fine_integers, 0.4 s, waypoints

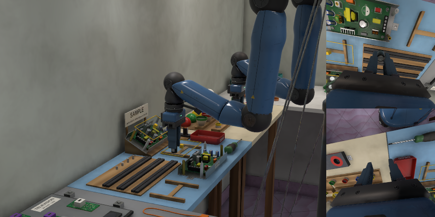R 370 -305 119, 0 0 -100, -9 100 0, 45. L 415 187 103, 0 1 -100, -8 100 1, 20. Base. Camera -392 1637 650, 49 -84 -24, -86 -50 -1
37015,-30516,11908,1459,-31377,-50,4532,41486,18718,10308,-1261,31371,87,2046,0,0,0

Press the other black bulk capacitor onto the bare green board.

37000,-30517,11914,1459,-31382,-53,4532,33869,13014,10010,-1393,31447,45,46,5,10,0
